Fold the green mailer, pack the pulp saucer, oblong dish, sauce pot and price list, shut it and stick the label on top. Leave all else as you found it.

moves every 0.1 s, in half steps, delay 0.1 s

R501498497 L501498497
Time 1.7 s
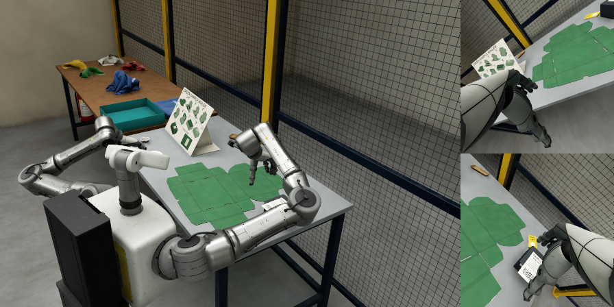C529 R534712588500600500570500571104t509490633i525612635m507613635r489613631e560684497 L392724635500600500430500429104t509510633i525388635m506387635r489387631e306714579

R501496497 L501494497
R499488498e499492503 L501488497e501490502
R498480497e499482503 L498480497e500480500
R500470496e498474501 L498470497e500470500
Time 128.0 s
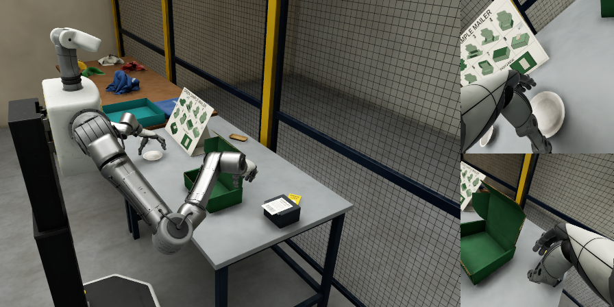C529 R514712579490595529561482577043t514521634i525580635m506580635r488581632e459691471 L396760725503600502414503448104t508518628i525379630m506378631r489378626e291686688

L499524498
L497516499
hold
hold
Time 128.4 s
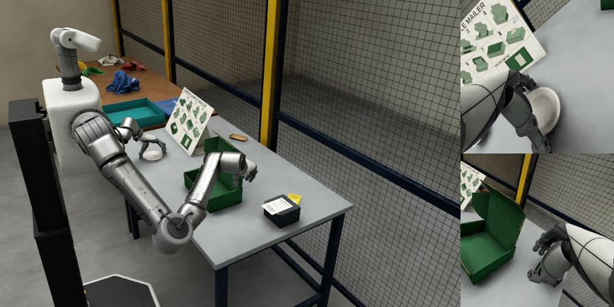C529 R514712579490595530561482577043t514521634i525580635m506580635r488581632e459691471 L396764725503600502414503449104t508518628i525379630m506378631r489378626e292688687

Lt500499500i500501500m500501500
L499498498t500496503i500505503m500505503r500504502
Lt501493504i500508504m500508504r500507504
Lt501490505i500510505m500510504r500510505
Lt502489503i500509503m500510502r500511503
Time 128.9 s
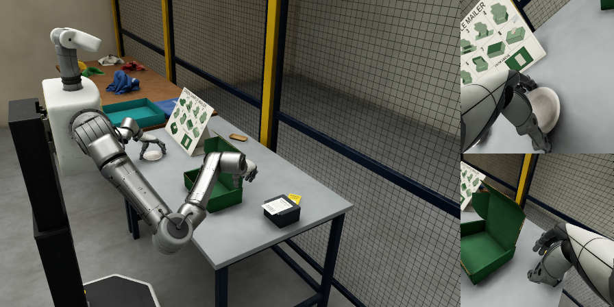C529 R514712579490595529562482577043t514521634i525580635m506580635r488581632e459691471 L396764725503600502414503449104t508514631i525385633m506385634r489383629e292688687

Lt500497501i500501501m500500501r500506501
Lt500498501m500498500r500503500
hold
Lt500497501i500502501
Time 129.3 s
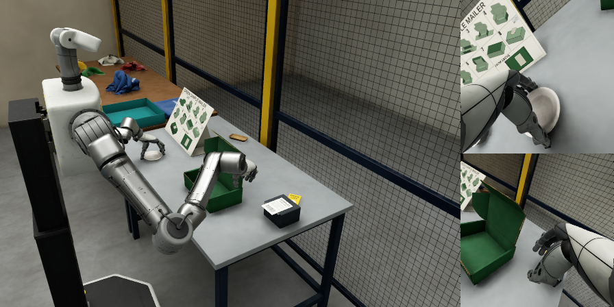C529 R514712579490595530561482577043t514521634i525580635m506580635r488581632e459691471 L396764725503600502414503448104t509511633i525387635m506387635r489390631e292688687

L499500498m500501500
hold
hold
L499492498i499501500
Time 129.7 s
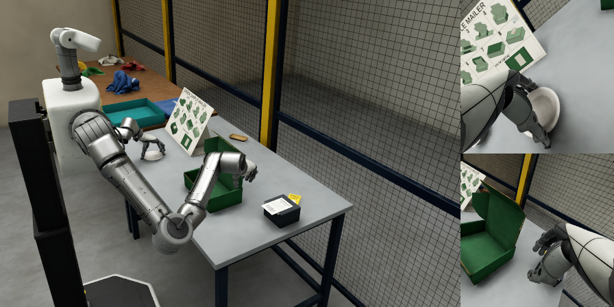C529 R514712579490595530561482577043t514521634i525580635m506580635r488581632e459691471 L396764725503600502414503449104t509511633i525388635m506387635r489390631e292688687

L499482498
L501454497
L503422494
L515422473500502500500
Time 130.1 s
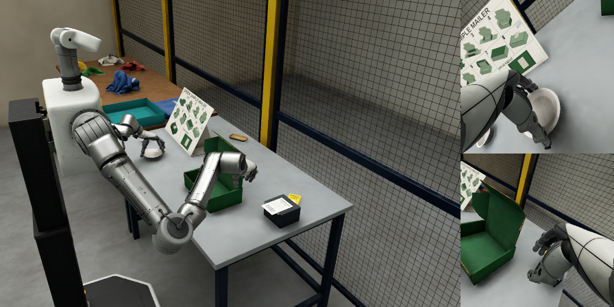C529 R514712579490595529561482577043t514521634i525580635m506580635r488581632e459691471 L396755724503600502414504448104t509512632i524390636m506388635r489391631e290683689

L535444448500506500500
L553466427500508500500
L561478416498510501500
L563482412498510501500
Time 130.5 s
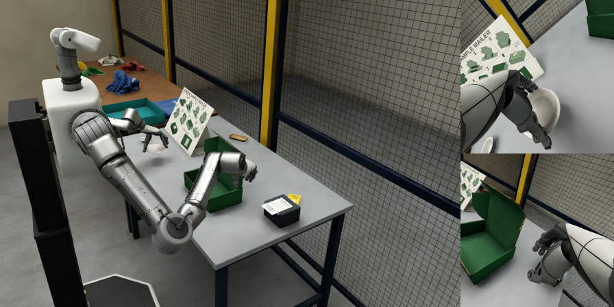C529 R514712579490595529562482577043t514521634i525580635m506580635r488581632e459691471 L406747711503600502412503453104t509512632i524390636m506388635r489391631e294686691

L563484412500510500500t500495501i501498499r500501500
L563484412499510498500
L562484411499512498500
L562484411500512500500e570542498
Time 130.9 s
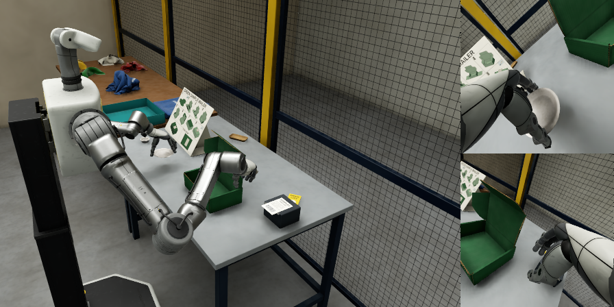C529 R514712579490595529561482577043t514521634i525580635m506580635r488581632e459691471 L420744692503600502409504460104t509511632i525390635m506388635r489392631e306696689

L562486413500510500500e578542496
L563484412497510499500
L563484412497510499500
L562484413500510500500
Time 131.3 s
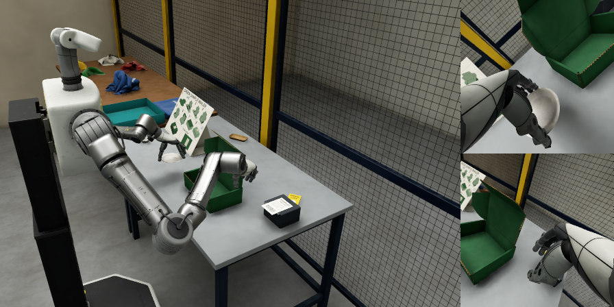C529 R514712579490595529562482577043t514521634i525580635m506580635r488581632e459691471 L433741674503600501406503466104t509511632i525390636m506388635r489392631e323706687

L563486415500510500500
L565490416500510500500
L570494420500510500500
L574500423499510498500
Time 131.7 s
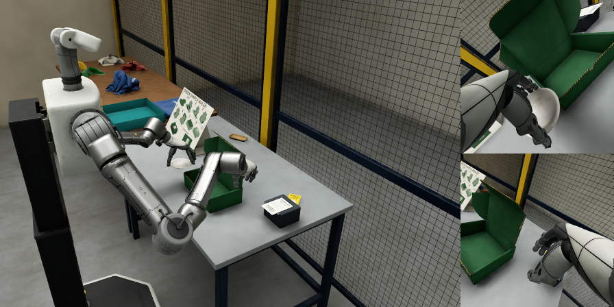C529 R514712579490595529562482577043t514521634i525580635m506580635r488581632e459691471 L447739656503600502404503473104t509511632i525390636m506388635r489392631e343714681

L578504427499510498500e596514472
L581506439500510500500
L581508460498508501500
L578516489497506499500
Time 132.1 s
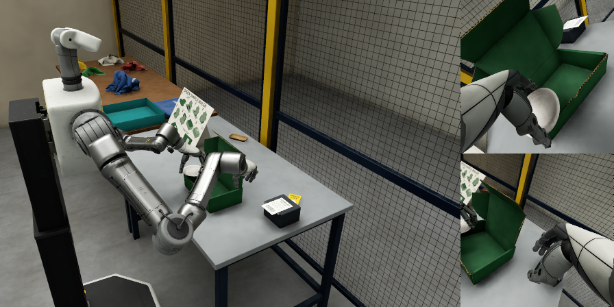C529 R514712579490595530562482577043t514521634i525580635m506580635r488581632e459691471 L465740643502600501402502480104t509511632i525390636m506388635r489392631e362716675

L570524519
L548540528
L519560517
L501572506
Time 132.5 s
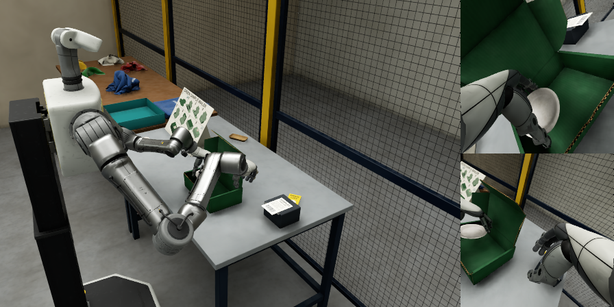C529 R514712579490595530562482577043t514521634i525580635m506580635r488581632e459691471 L476749646502600500402502481104t509511632i525390636m506388635r489392631e369715673

L495574503
L495564503
L495546503e491506491
L497524502e496502497
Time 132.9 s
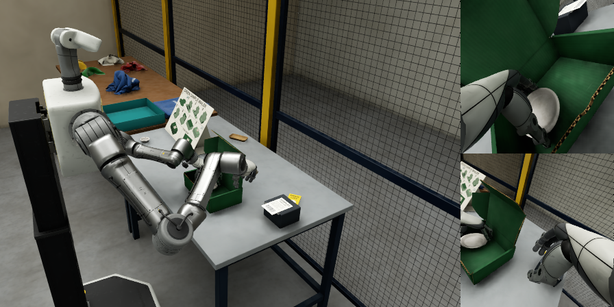C529 R514712579490595530562482577043t514521634i525580635m506580635r488581632e459691471 L476762646503600500402503481104t509511632i525390636m506388635r489392631e366718670

L495510503e498500501
hold
L497502502
hold
Lt500498501i500499500
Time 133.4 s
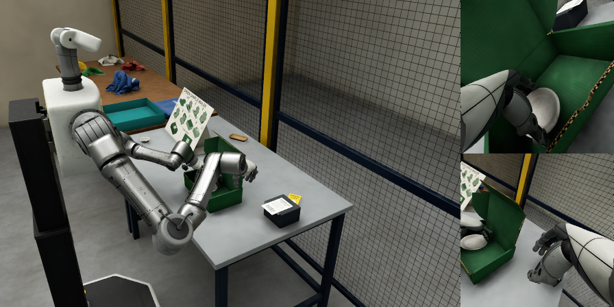C529 R514712579490595530562482577043t514521634i525580635m506580635r488581632e459691471 L476763646504600500402504481104t509511632i526389635m506388635r489392631e365718670

Lt500499500r500499500
Lt500501500m500499500
Li500499500r500499500
Lt500501500i500499500m500498500r500499500
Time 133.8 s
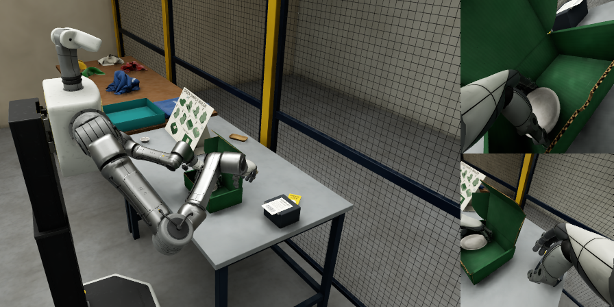C529 R514712579490595530562482577043t514521634i525580635m506580635r488581632e459691471 L476763646503600500402503481104t508513632i526388635m506387635r489391631e365718670

Lt500501500i500498499m500497499r500498500
Lt499505497i500494497m500494497r500494499
Lt499506497i500491496m500496498r500492498
Lt500504497i499491495m500498499
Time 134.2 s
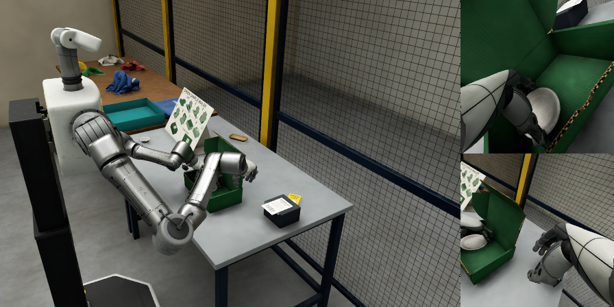C529 R514712579490595530562482577043t514521634i525580635m506580635r488581632e459691471 L476764646503600500402503481104t508516630i525386634m506382633r488385630e365718670

Lt500499500i500495497
L498496501i500498499m500501500
Lt500498501i500499499
L498496501i500498498
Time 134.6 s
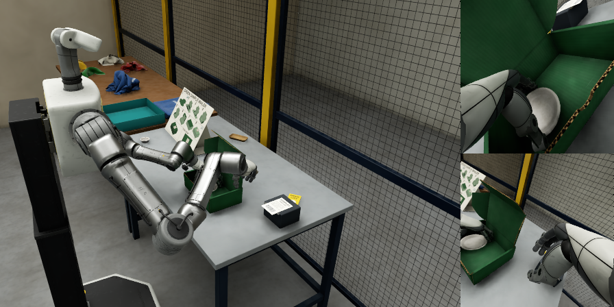C529 R514712579490595530562482577043t514521634i525580635m506580635r488581632e459691471 L476763646503600500402503481104t508515630i525386634m506382633r488382629e365718670

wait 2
L497498499
hold
L497492499
L498466501
L498440501
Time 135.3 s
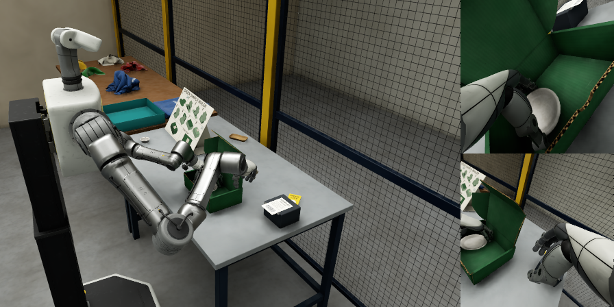C529 R514712579490595530562482577043t514521634i525580635m506580635r488581632e459691471 L476762646503600500402503481104t508515630i524387635m506383633r488382629e366717670

L498428501
L496426500
L487432493
L472442483
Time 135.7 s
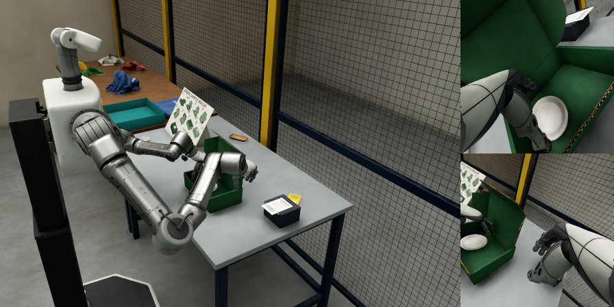C529 R514712579490595530562482577043t514521634i525580635m506580635r488581632e459691471 L475747646503600500402503481104t508515630i524387635m506383633r488382629e368715673

L447454470e484502504
L427462458e470510499
L422454454e471512493
L432448460e484508491
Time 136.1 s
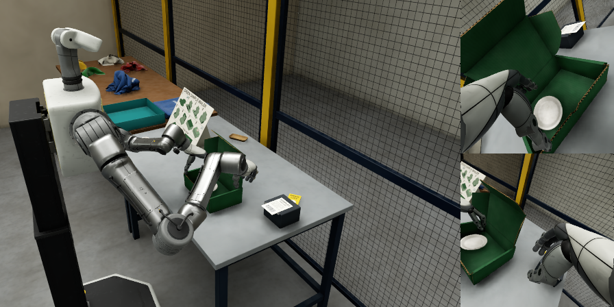C529 R514712579490595530561482577043t514521634i525580635m506580635r488581632e459691471 L464738639504600500402504481104t508515630i524387635m506383633r488382629e362717673

L460466477e495502496
hold
hold
hold
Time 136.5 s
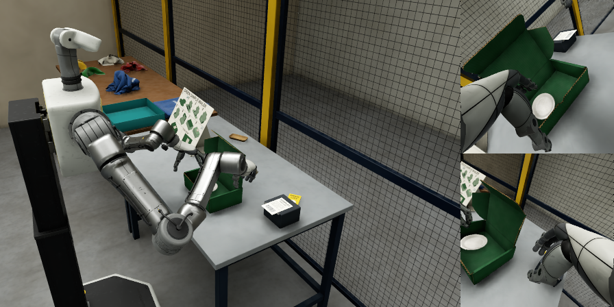C529 R514712579490595530562482577043t514521634i525580635m506580635r488581632e459691471 L457732635503600500402503481104t508515630i524387635m506383633r489382629e361717672

L497498499
hold
hold
L500496504501502497500e501494511
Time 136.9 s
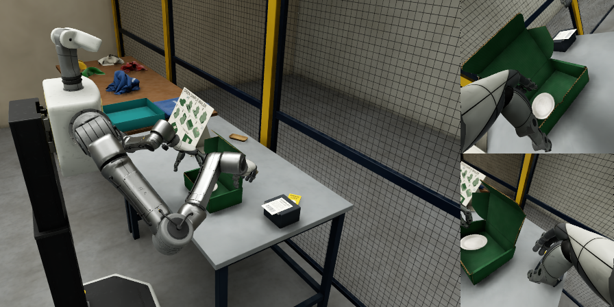C529 R514712579490595530561482577043t514521634i525580635m506580635r488581632e459691471 L457732635503600500402503481104t508515630i524387635m506383633r489382629e361717672

L501494511502504495500e501484527
L502490517502506492500e498474542
L504486520501508490500e497462557
L504482528501510490500e495450569
